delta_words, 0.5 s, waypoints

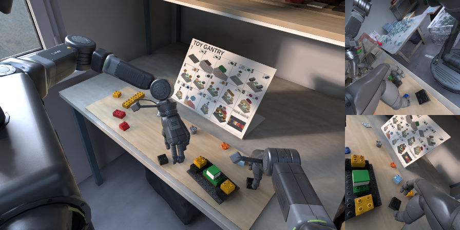R 264 648 484, 0 100 1, 19 -1 98, 53, tips 15 13 125, 24 81 126, 6 81 125, -10 40 67, -21 39 60. L -1 629 565, 1 100 0, -42 1 91, 54, tips 15 -12 124, 24 -81 125, 6 -81 125, -10 -40 66, -22 -39 59. Base. Camera 705, 0 63 78, 100 0 0

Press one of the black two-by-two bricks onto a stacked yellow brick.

R away 2 tipaway 0 open 1t500500500i500500500m500500500l500500500 L left 36 down 20 away 22 cw 3 open 1t500500500i500500500m500501499r500500500l500500500 B500500500
